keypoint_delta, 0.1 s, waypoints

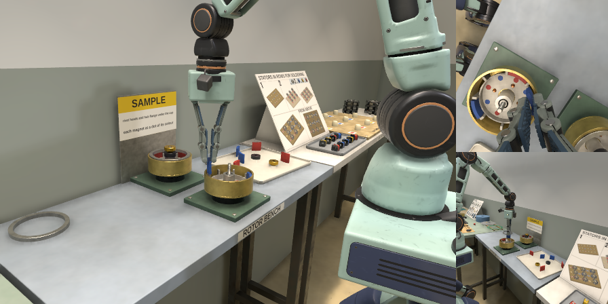R -33 235 752, 0 100 0, -99 0 -16, 6. Base. Camera 358, 1 29 96, 100 -4 0

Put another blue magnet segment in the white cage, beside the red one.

R500510501493501498505501500 B500500500
